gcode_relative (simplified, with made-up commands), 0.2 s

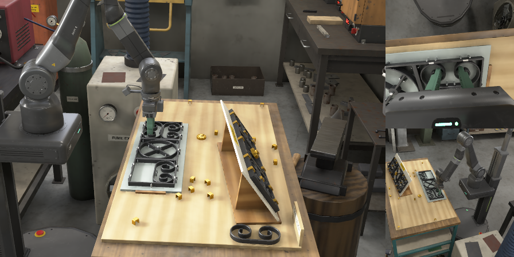R 448 20 33, 0 0 -100, 0 100 0, 38. Base. Camera 641 -1632 858, -2 90 -44, 100 4 3

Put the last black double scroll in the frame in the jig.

G91 G1 X0.3 Y0.0 Z7.1 A0.0 B0.0 C0.0 S47.2
